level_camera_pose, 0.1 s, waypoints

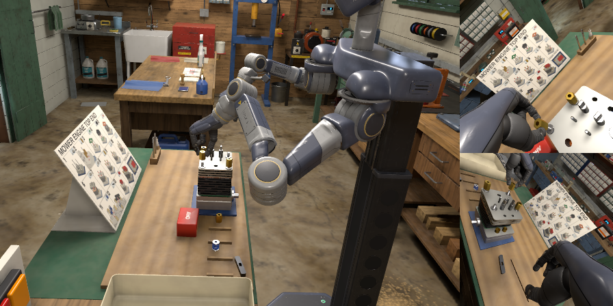R 31 497 1432, 0 100 -1, -81 0 -58, 15, tips 15 26 125, 16 68 126, 6 44 74, -10 40 66, -22 39 60. L -57 501 1119, 0 100 0, 97 0 -24, 5, tips 15 -33 124, 15 -61 125, 7 -45 63, -10 -42 56, -22 -42 50. Base. Camera 722, 2 41 91, 100 -6 0
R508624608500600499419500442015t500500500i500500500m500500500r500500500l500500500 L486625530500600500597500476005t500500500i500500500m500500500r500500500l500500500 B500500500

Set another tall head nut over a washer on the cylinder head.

R508624608500600499419500442014 L486627530500600500597500477000t501486496i502513496r500501501l501501501 B501500500
